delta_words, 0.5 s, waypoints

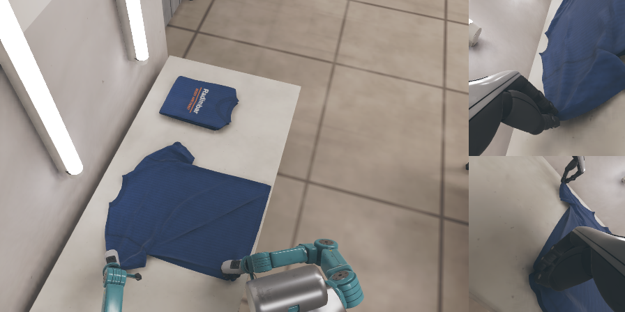R 52 1709 585, -2 100 1, -97 -2 26, 1, tips 15 36 125, 21 53 126, 4 53 125. L -409 1679 610, -19 98 5, 32 11 -94, 0, tips 15 -36 125, 21 -50 126, 5 -49 125. Base. Camera 1726, 3 83 56, 100 -4 0

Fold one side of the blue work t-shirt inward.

R left 2 down 4 cw 1 tipright 1 close 1t504532487i497479491m501488495 L away 1 cw 1t505459478i497527486m500511493 B500499500
